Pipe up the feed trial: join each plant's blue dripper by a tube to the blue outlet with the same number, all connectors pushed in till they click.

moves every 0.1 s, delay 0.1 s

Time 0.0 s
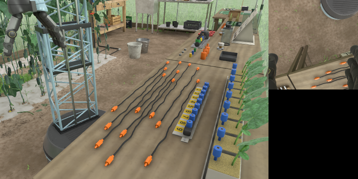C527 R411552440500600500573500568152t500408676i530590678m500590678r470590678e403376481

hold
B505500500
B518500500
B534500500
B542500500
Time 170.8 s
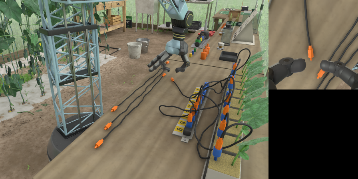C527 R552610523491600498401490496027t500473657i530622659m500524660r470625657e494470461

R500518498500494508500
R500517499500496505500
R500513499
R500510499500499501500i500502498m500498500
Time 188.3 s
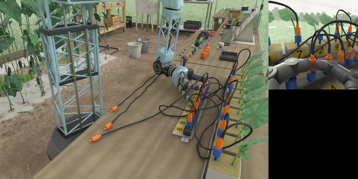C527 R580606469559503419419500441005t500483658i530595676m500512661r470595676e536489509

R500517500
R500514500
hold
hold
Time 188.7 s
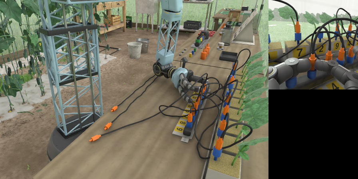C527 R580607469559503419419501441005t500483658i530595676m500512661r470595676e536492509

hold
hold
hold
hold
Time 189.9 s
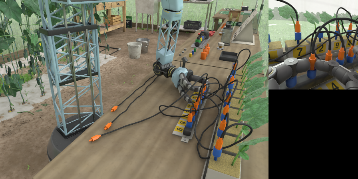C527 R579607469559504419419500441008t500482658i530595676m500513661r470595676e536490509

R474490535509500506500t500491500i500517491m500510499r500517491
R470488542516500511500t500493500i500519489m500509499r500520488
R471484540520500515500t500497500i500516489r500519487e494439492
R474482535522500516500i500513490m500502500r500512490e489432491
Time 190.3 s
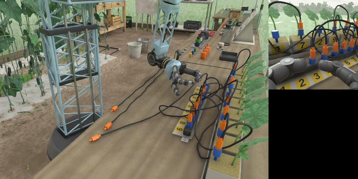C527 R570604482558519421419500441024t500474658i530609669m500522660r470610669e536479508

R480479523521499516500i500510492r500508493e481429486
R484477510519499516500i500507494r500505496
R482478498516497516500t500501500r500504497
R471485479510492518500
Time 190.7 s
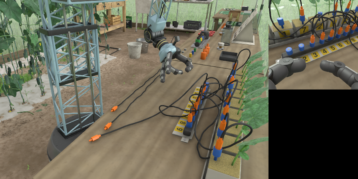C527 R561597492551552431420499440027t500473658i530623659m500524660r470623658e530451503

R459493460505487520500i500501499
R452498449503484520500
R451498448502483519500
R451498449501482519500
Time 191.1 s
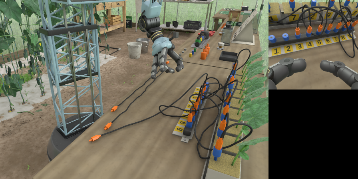C527 R546593479544570444432485428026t500474658i530624657m500524660r470625657e515432493

R452498449500481518500e465474481
R452499449501480518500e465478481
R452499449501480517500e463481480
R452499448502479517500e460484478
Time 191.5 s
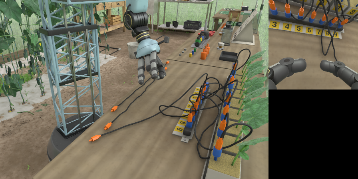C527 R526593459538581456461471413026t500474658i530624657m500524660r470625657e500421484

R452500450502478517500
R453498449502478516500
R455499452503479515500
R462499459503482512500
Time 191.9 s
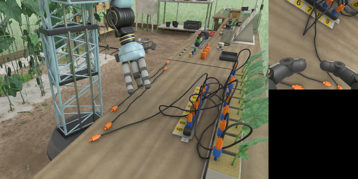C527 R506593438530590468498467405026t500474658i530624657m500524660r470625657e483416474

R469499467503485509500
R474499471503487508500
R475499472503488508500
R476500474503489507500
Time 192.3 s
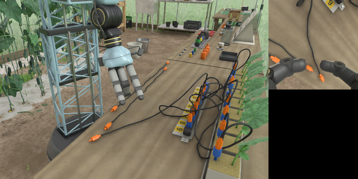C527 R492593423522595478525473407026t500474658i530624657m500524660r470625657e462415464

R478500476503489506500
R479500477503490505500
R476501474503489506500e456515486
R470505468505485508500e456522485
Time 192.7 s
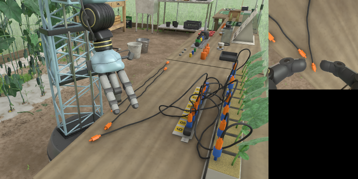C527 R482593412515598485542480411026t500474658i530624657m500524660r470625657e440419456

R467511464506483509500e456532482
R471523468505486507500
R479534478503491505500
R491537490501495503500
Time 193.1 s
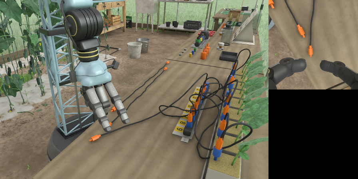C527 R469597399506600495562492422026t500474658i530624657m500524660r470625657e424431449

R498531497
R500518501
hold
hold
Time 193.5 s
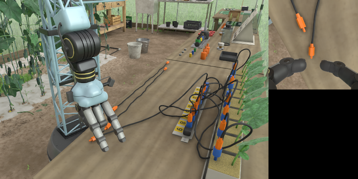C527 R466610396504600497565495425026t500474658i530624657m500524660r470625657e424443445

hold
R502507501
R504514503
R505519504
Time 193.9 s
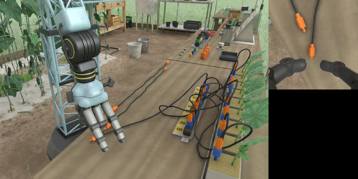C527 R466611396504600496565495424026t500474658i530624657m500524660r470625657e425443445

R505519504
R502517503
R501512501t500501500m500499500
R500509500t500505500m500495500
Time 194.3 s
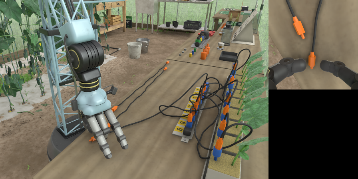C527 R468619398503600496565495424026t500474658i530624657m500524660r470625657e429449443

R500507501
R500504500m500495500
Rt500503500m500495500
Rt500503500m500495500
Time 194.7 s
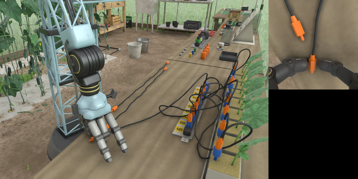C527 R468622398504600496565495424017t500478658i530624657m500519660r470625657e430451443

Rt500503500m500495500
Rt500504500m500495500
Rt500504500m500495500
Rt500499500m500499500
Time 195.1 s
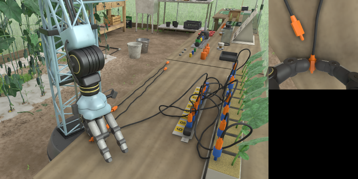C527 R468622398504600496565495424008t500481658i530624657m500513660r470625657e430451443

Rt500502498i500498502m500496497r500499501
Rt500503498i500496503m500494497r500498502
R500499500t500504498i500496504r500497503
R500497500i500496504m500494497r500497503
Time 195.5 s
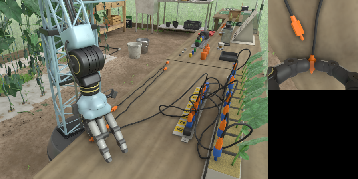C527 R468622398504600496565495424007t500482658i530623658m500512660r470624658e430451443

R500495500t500505498i500495504m500493496r500497502e496498500
R500494500i500497502m500492496r500498502
R500490500
R500485500t500506497i500497502m500490495r500501499
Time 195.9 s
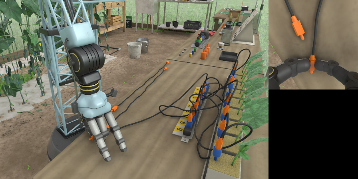C527 R468620398503600496565495424006t500482658i530617663m500512660r470618663e429450443

R500477500
R500470501t500507497i500496503m500488494
R500459500
R501450501t500508496i500497502m500487492r500502498
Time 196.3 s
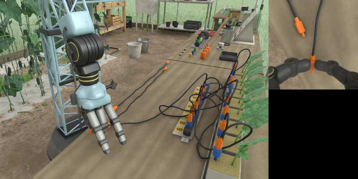C527 R468611398504600496565494424006t500483658i530614665m500512661r470615665e427443445

R506441504500501498500e484457518
R513439510500502496500i500498502m500485491r500502498e482455521
R526447519500506492500e486459521
R539460528499509488500t500509495i500498501m500484490r500504497e494466519
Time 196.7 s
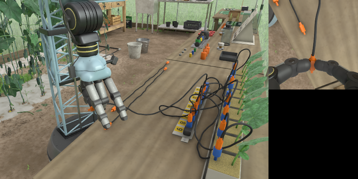C527 R471588399506600495564492424005t500483658i530612667m500512661r470613667e422425452

R548477535499510485500
R552489539498511483500t500510494m500483488r500504497
R553497540498512483500t500511494i500498501m500482488r500502498
R554499541498512483500
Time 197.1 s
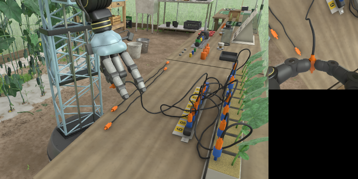C527 R489576413524596490550479416005t500483658i530610668m500512661r470614666e424413459

R555500541499512483500i500497502m500481487r500501499
R554500541499512483500t500512493m500480486
R554500540499513483500
R554500540499513483500i500498501m500478485r500503498
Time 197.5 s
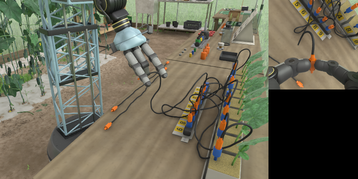C527 R512576430544588482528467410005t500483658i530607670m500512661r470610669e440410463

R554500541500512484500
R553500541500512484500t500513493i500498501m500477484
R553500540500512484500
R554500540500512484500t500514492i500498502m500476483r500499500e543526499
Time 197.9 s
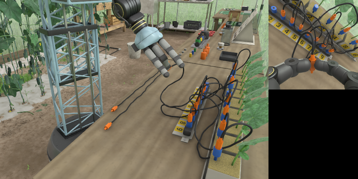C527 R535575446559576472503464407005t500483658i530605671m500512661r470613667e457414464

R555500540500512484500t500515491i500497502m500475482
R555500541500512484500
R555500541500512484500i500497501m500474481r500495503
R555500541500512484500t500516491i500498501m500473480r500492505
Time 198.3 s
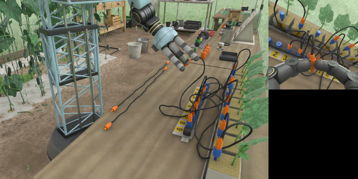C527 R558575463568562461478467408005t500483658i530602673m500512661r470611668e475425464

R555500541500511485500
R555500541499510485500t500516490i500498501m500472479r500494503
R555500540499510484500
R555500541499510483500t500517489i500498501m500471477r500496502
